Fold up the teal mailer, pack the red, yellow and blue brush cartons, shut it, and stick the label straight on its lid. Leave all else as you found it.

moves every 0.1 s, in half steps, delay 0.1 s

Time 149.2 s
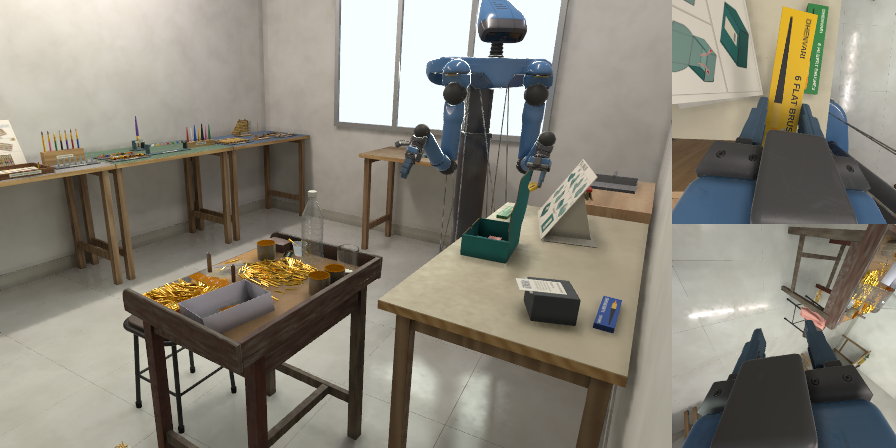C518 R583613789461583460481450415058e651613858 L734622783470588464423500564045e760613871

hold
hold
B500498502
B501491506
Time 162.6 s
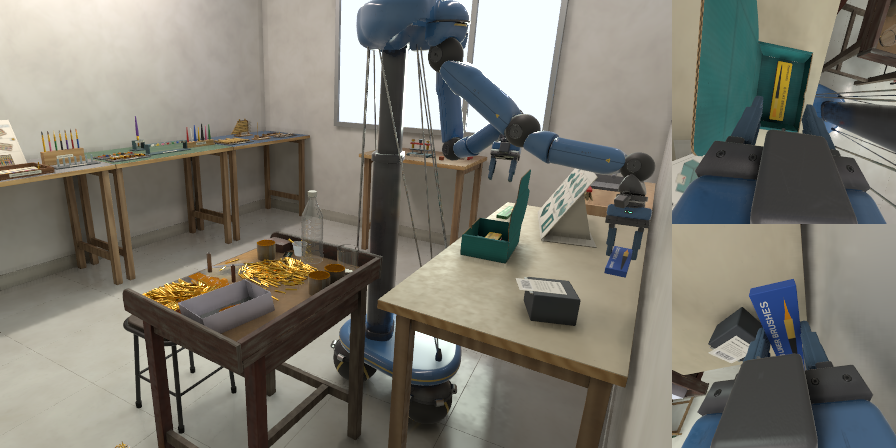C518 R689611534490597480581496442045e642537603 L650588660476588459414500551058e628572745

R500500500
hold
hold
hold
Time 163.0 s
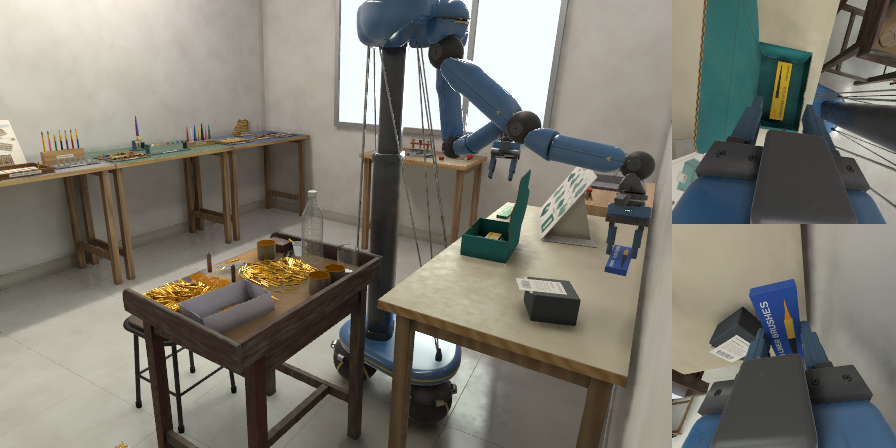C518 R690611534490597480581496442045e642537603 L650588660476588459414500551058e628573745

B496500496
B486498485
B471497470
B457496456
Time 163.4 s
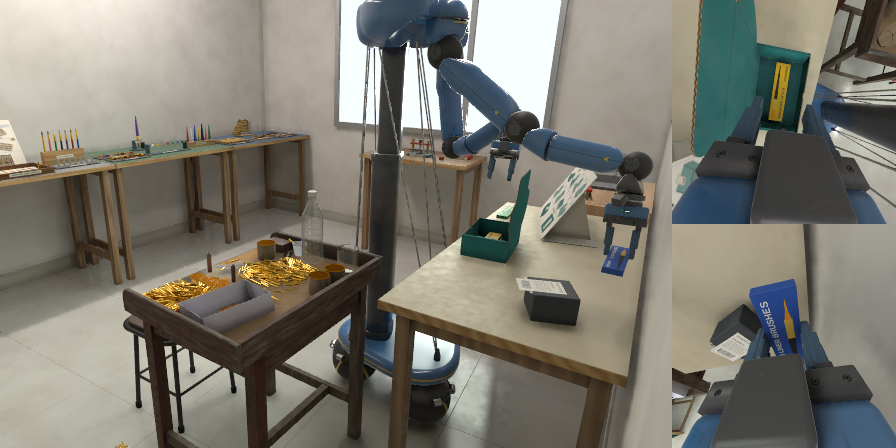C518 R682612531488597480580497439045e631537601 L646588659474588460415500553058e624573744

B447496447
B443496442
B445496443
B452496450
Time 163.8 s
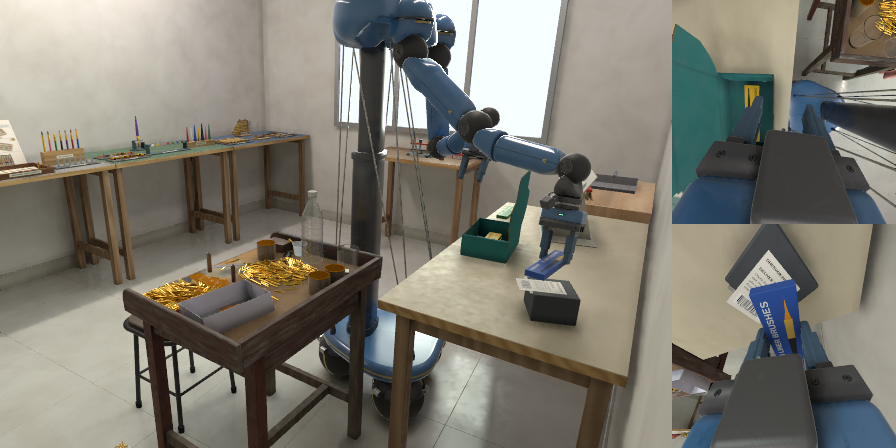C518 R625611523486597482568496427045e587537600 L611588654469588465425500567058e604573742

B463497461
B476499474
B491500489
hold
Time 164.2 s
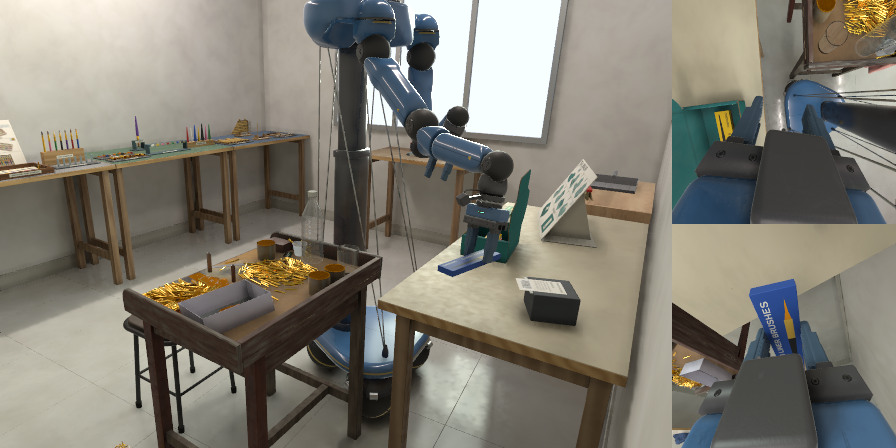C518 R590611523485597483560496420045e566537603 L590588656466588468433501574058e595573743

L508502497
hold
hold
hold
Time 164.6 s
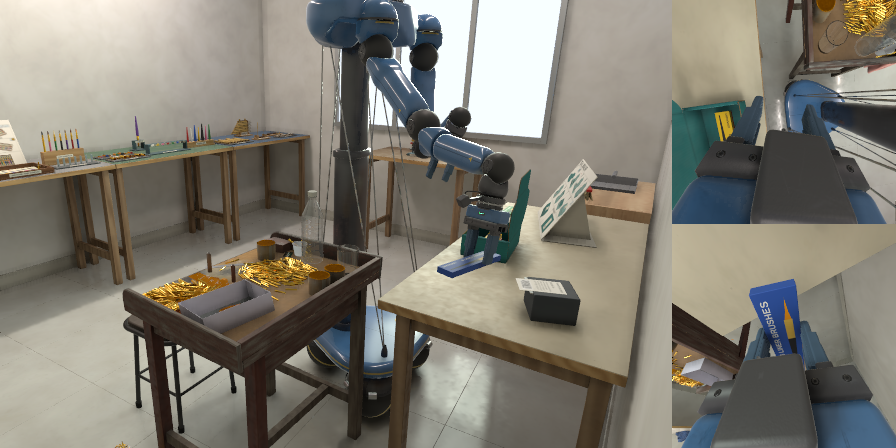C518 R593612522484597484561497420045e567537603 L592588654465588468433500574058e596573743

hold
hold
hold
hold
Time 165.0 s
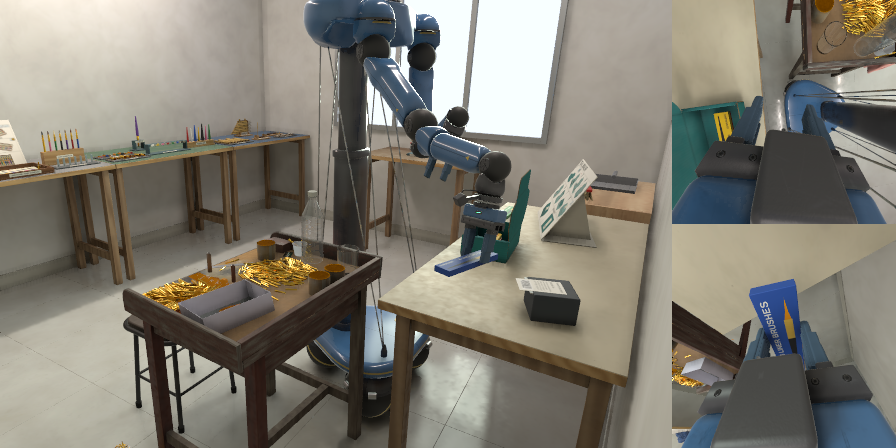C518 R591611523484597483560496420045e567537603 L591588655465588468433500574058e595573743

R508500533500498500500 L535502510498498498497
R511496567502496500500 L565504520496494496500
R514496587502494502500 L578506527494492494500
R519492600502490502500 L592506532495492492497
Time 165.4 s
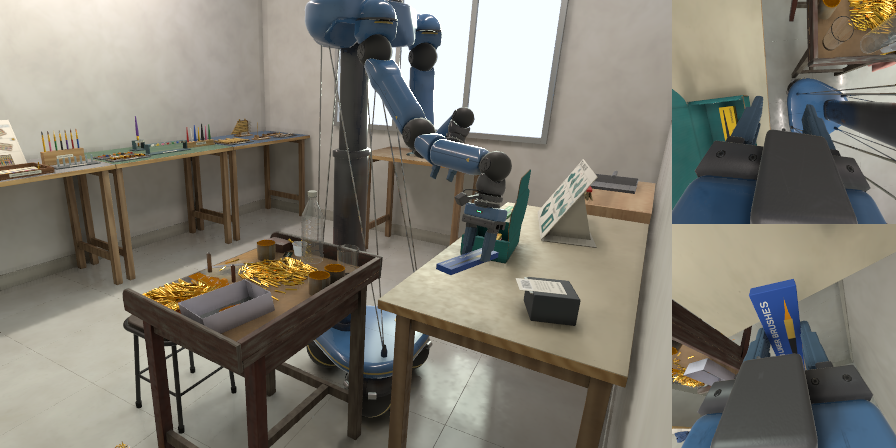C518 R593611531485597484562497422045e565549614 L601589657468588466431503572055e597573746

R520496612504486502500 L606506535497492490500
R522498616504482502500 L612508534503492488497
R522498614504482502500 L612510532507492488500
R522498614504482502500 L612508534509490491497
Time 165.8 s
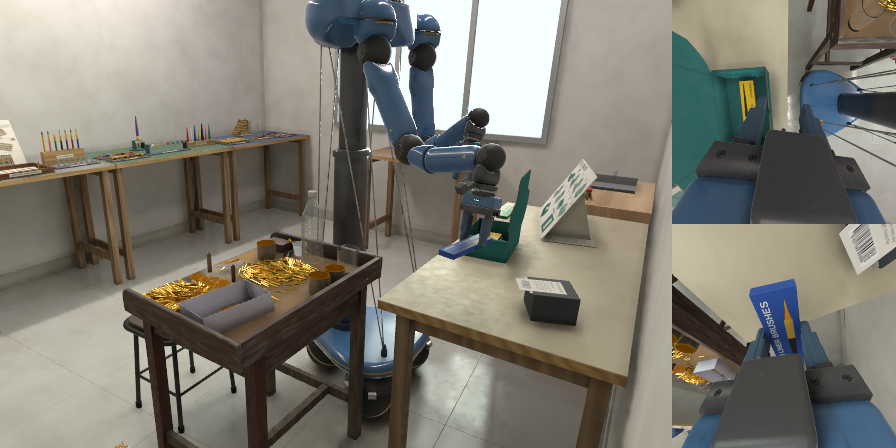C518 R598610556485598484571499429045e561563633 L624590665476590463427508568049e601573747

R522498616502482502500 L612508534509490491500
R520498618502482502500 L612508536509488491497
R522496616502484502500 L612506536509486491500
R524498614502486502500 L612508534511486491497
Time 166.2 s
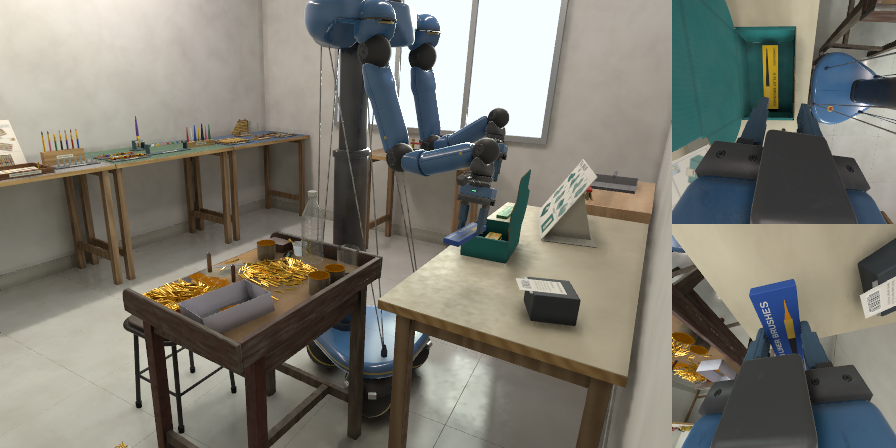C518 R603609581486597483580500439045e556569648 L648592672485593467422509562043e609571744

R528502614502488502500 L612510534513486493500
R537508611502490500500 L612514532514484497500
R543512605502494500500 L610522530516486499500
R553518602500496502500 L604540527516490503500
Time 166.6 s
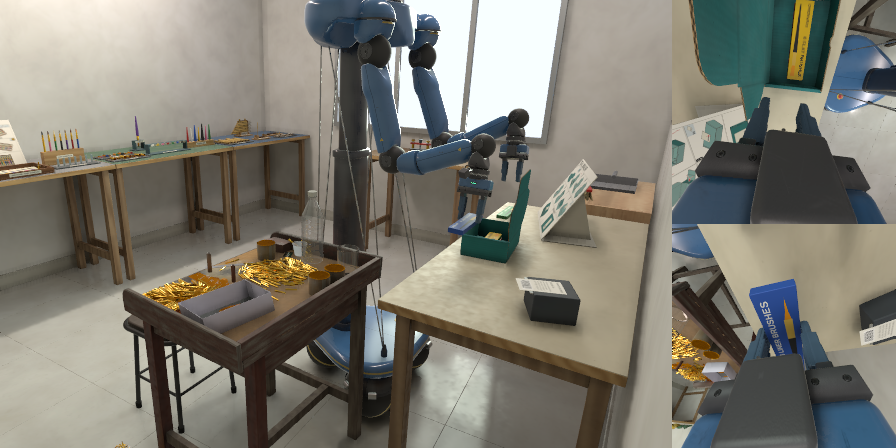C518 R610610605487597482584501446045e553572658 L673595680491596475416506554040e621567739

R561524598 L591548522514492505500
R566530593 L551532512
R568530589
R568530589 L498500498
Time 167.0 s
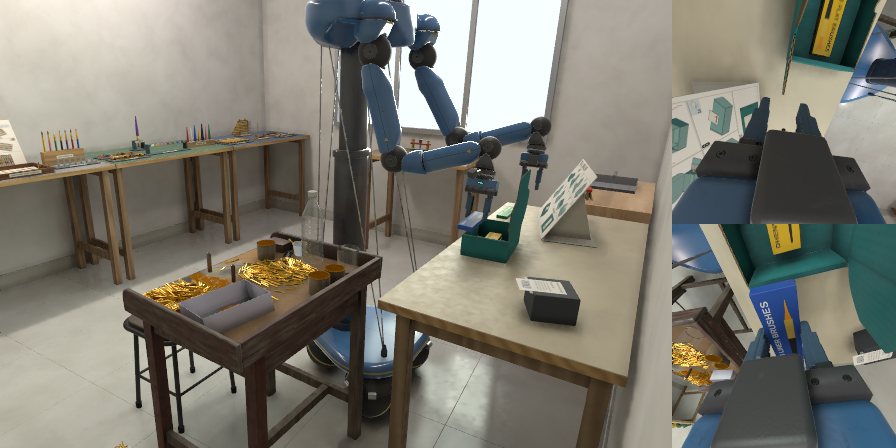C518 R624616626486597481585502447045e558571662 L688603684489598482414499551040e629563737

R568530591
R568530589500498498500
R570530589
R572532589500498496500 L502500500
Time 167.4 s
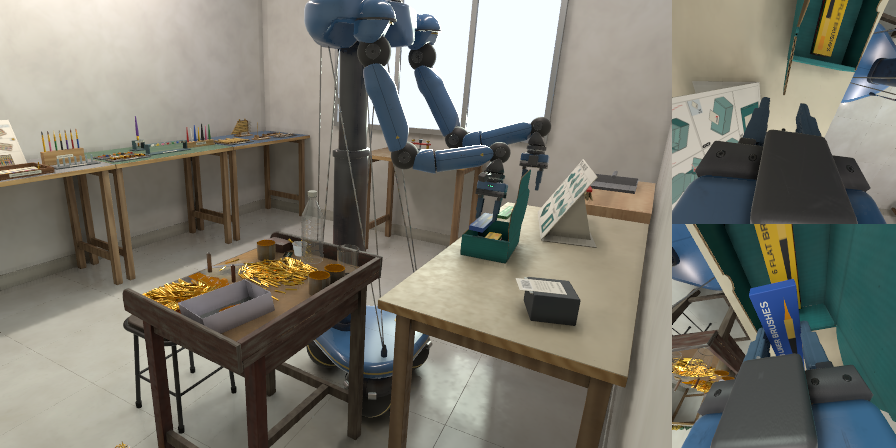C518 R639623645486597480585501448045e569568666 L688603683489598482414500551040e629563737

R565528581500496496500
R535514548
R511502517
hold
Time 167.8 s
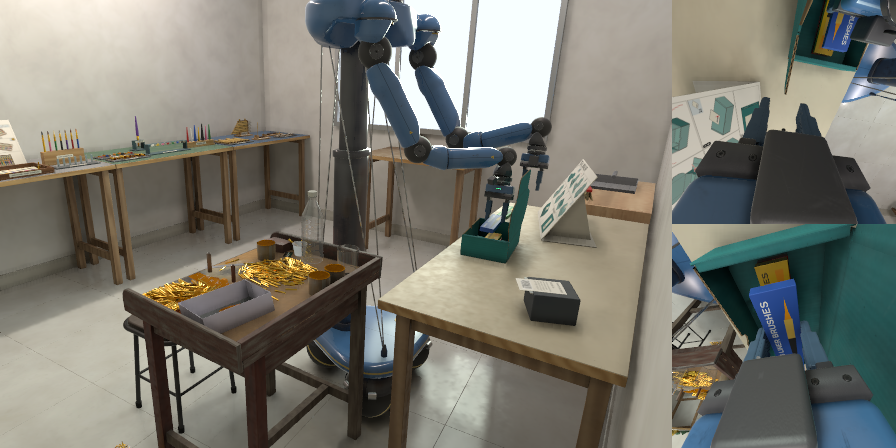C518 R650627659488597480586500450045e577564669 L688603684489598482414500551040e629563737

R498500498
hold
hold
R500514500
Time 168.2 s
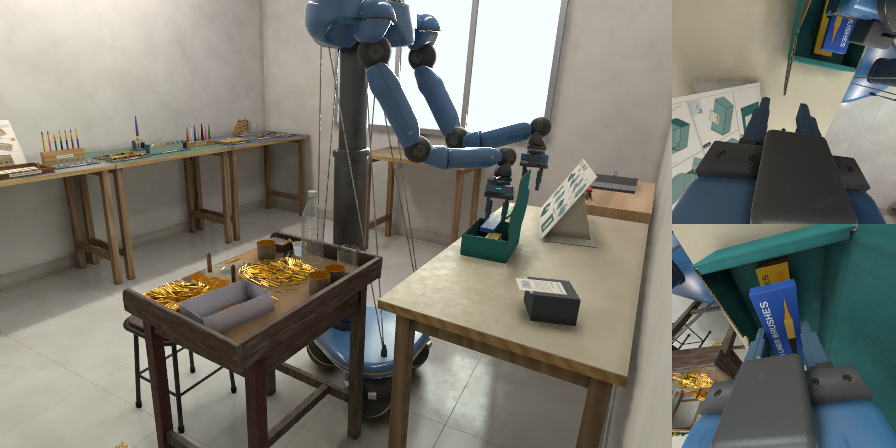C518 R650627658488597480586500450045e577564669 L688603683489598482414500551040e629563737

R496536500
R494548500
R496550500
R498544500
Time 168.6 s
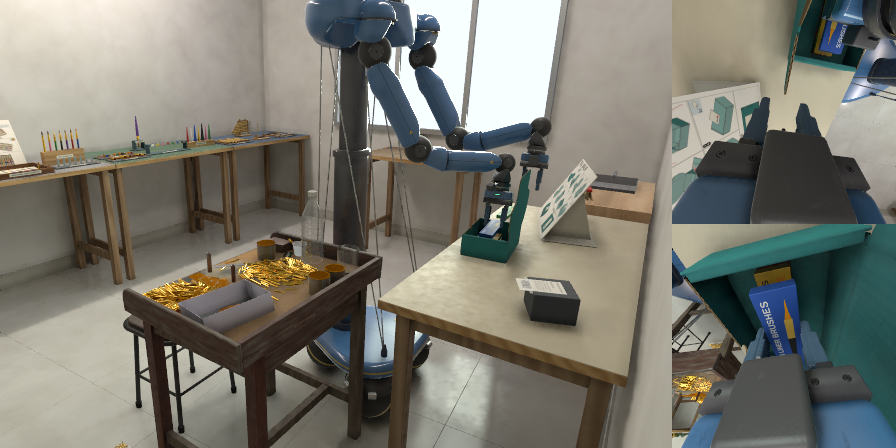C518 R649636658488597480586500449045e578564669 L688603683489598482414500551040e629563737

R500530500
R502516500
hold
hold
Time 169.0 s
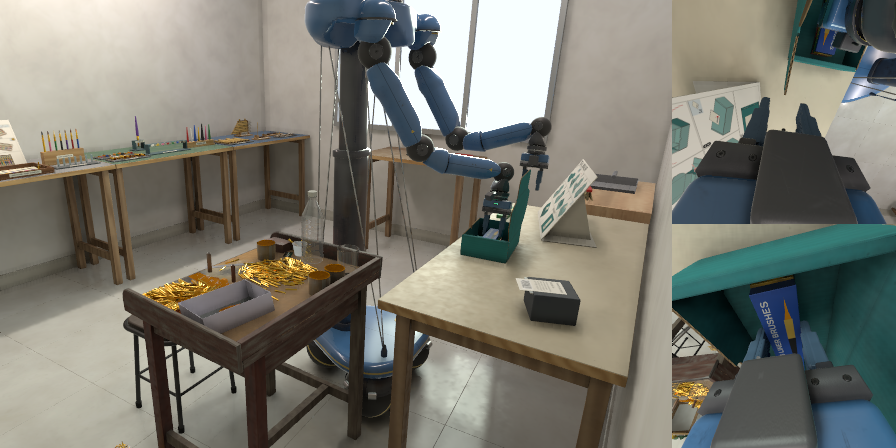C518 R649641658488597480586500449045e579563669 L688603683489598482414500551040e629563737

R498500500500500500513
hold
hold
hold
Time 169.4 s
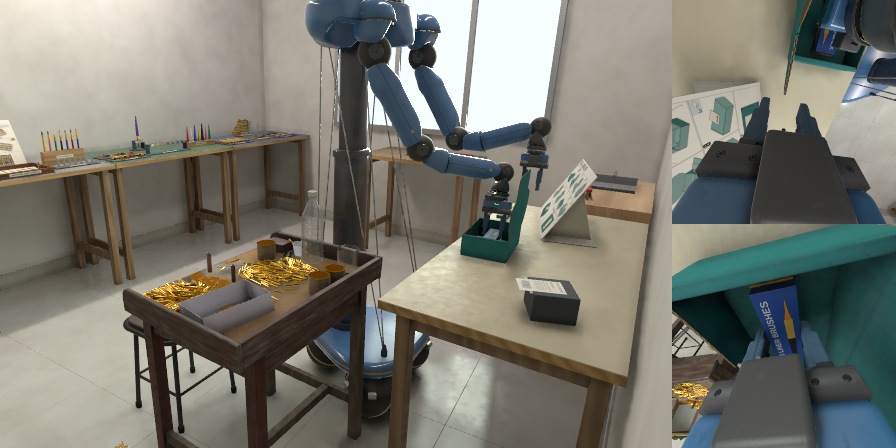C518 R649642658488597480586500449058e579563669 L688603683489598482414500551040e629563737

hold
R494470494504500500500
R483426483508500501500
R463418461512498499500
